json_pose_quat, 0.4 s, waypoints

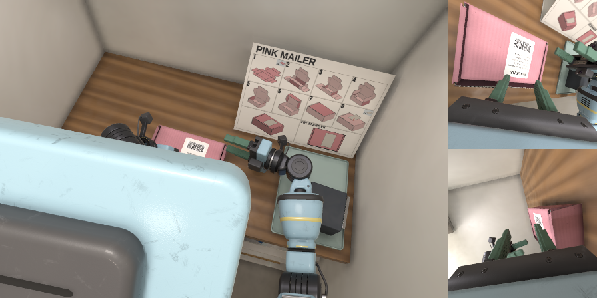R 520 -203 135, 39 91 -17, -6 -16 -98, 50. L 451 -57 142, 22 -48 -85, -25 -87 43, 51. Base. Camera 117 -156 915, 44 -4 -90, 5 -100 6
{"right": {"position": [0.520, -0.203, 0.135], "rotation": [0.630, -0.751, 0.151, -0.132], "gripper": 0.050}, "left": {"position": [0.451, -0.057, 0.142], "rotation": [0.237, 0.957, -0.094, 0.138], "gripper": 0.051}, "base": [0.000, 0.000, 0.000]}

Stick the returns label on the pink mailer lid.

{"right": {"rotation": [0.629, -0.751, 0.150, -0.132]}, "left": {"position": [0.440, -0.013, 0.175], "rotation": [0.237, 0.957, -0.095, 0.136]}}
